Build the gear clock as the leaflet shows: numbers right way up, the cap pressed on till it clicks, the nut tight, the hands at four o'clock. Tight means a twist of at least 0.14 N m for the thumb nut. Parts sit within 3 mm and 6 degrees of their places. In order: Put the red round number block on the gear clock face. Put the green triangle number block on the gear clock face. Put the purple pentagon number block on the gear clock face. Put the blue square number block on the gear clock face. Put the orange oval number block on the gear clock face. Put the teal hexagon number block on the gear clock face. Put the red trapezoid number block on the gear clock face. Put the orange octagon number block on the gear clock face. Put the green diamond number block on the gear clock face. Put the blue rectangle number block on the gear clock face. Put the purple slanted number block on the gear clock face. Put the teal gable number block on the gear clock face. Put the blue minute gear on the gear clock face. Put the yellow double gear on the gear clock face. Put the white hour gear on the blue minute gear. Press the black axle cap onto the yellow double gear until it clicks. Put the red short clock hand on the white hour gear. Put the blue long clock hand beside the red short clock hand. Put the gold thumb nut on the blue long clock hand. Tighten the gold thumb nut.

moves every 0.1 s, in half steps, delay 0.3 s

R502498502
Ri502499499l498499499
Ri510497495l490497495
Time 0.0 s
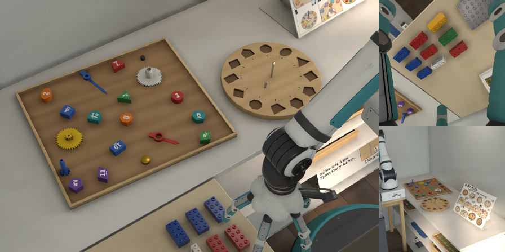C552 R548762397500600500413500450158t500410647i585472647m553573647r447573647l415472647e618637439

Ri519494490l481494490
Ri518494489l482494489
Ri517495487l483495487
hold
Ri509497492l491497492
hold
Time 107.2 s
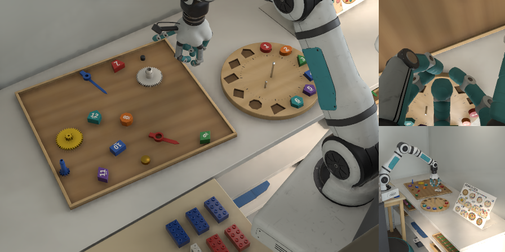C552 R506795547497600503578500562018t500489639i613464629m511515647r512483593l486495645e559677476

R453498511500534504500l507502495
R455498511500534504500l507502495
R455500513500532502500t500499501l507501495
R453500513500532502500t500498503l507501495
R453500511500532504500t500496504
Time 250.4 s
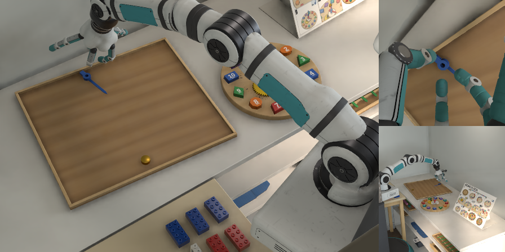C552 R432807558471593522550535420036t500474646i613463629m515521647r484521647l387464629e527722482

hold
hold
R502498500500500500500
hold
R494502492502500502500
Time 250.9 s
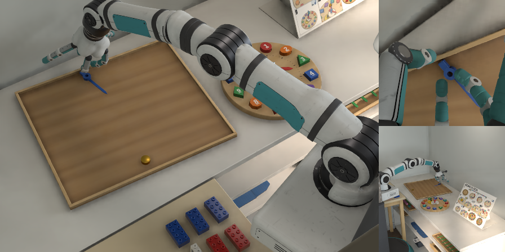C552 R430810559470592523554537424036t500474646i613463629m515521647r484521647l387464629e527726482

R477510477
R470520470502500504500
R481532479
R496528494502500502500
R502514498
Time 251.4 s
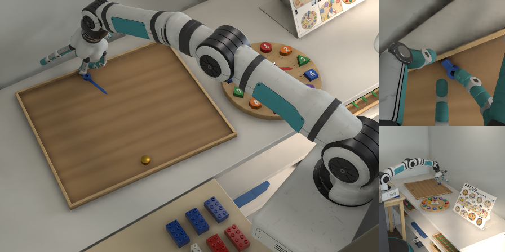C552 R426813555468592524553538425036t500474646i613463629m515521647r484521647l387464629e524728480

R506502494500500500500
R513500485498500498500
R521500477496500496500
R528500472494500494500m501504502
R532500466492500492500m502504502
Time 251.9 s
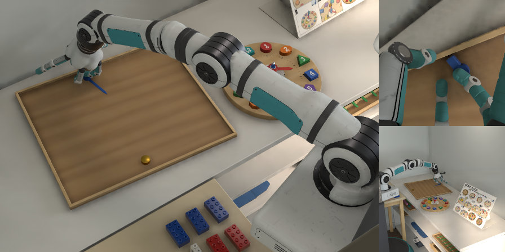C552 R425817553468592525553539425034t500474646i613463629m514518646r484521647l387464629e524728480

R532500464492500492500m502505502
R532502464492500492500m502506502
R532502466492500492500
R530502468492500492500m503507503
R526502473494500494500
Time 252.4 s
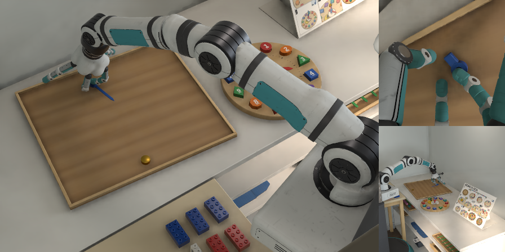C552 R434817544475595519556530423034t500474646i613463629m514518645r484521647l387464629e526716477

R519494481494502496500m504507503
R511482491494508498500m504508503
R504474498492526500500
R502474502486550499500m500499500
R504480502482568499500m498496499
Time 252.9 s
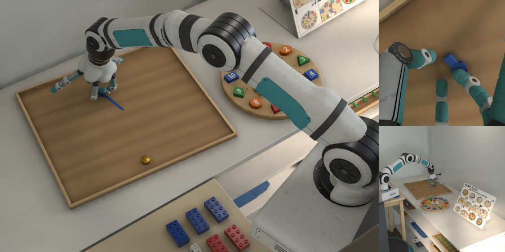C552 R439816537480597514555523420038t500474646i613463629m516524648r484521647l387464629e527710475

R506484500480578497500
R508484500480584497500
R512488499482586495500
R516492499484582493500m500499499
R516496499488576491500
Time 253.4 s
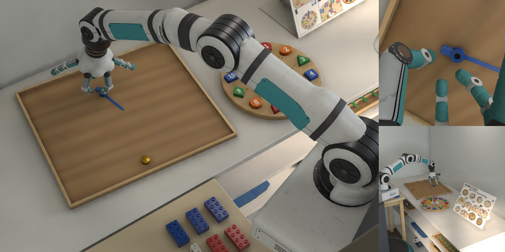C552 R440811537489599508495507400037t500474646i613463629m515522647r484521647l387464629e526715476

R514498499490566493500
R512498499492552494500
R512498499496534496500
R508498498498514498500
hold
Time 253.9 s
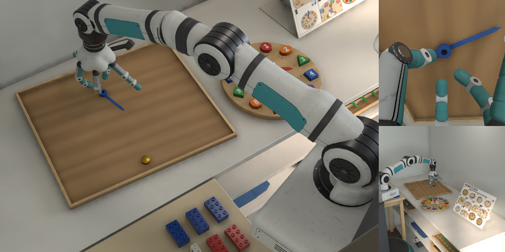C552 R443811537498600501437500422036t500474646i613463629m515521646r484521647l387464629e524722478

R502498500500500500500
hold
hold
hold
hold
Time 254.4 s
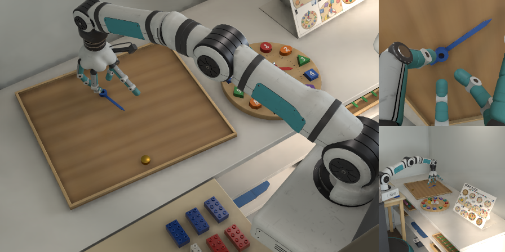C552 R444811537500600500429500430036t500474646i613463629m515521646r484521647l387464629e524723478

R506498500
hold
R504496500
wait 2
R502508500500498500500t500501500m500499500r501499500
R502518500m500499500
